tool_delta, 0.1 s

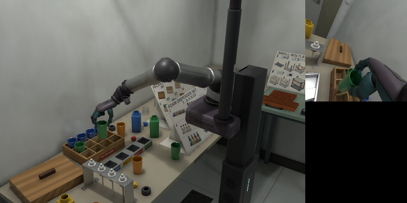R -263 815 1442, -19 98 -7, -93 -20 -31, 46, tips 15 15 124, 24 76 125, 6 76 125, -10 43 56, -22 41 51. Base. Camera 1026, 0 43 90, 100 0 0

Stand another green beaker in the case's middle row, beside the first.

R452544516499495519486t501516498i499492499m500493498r500500500l501499500 B500500500
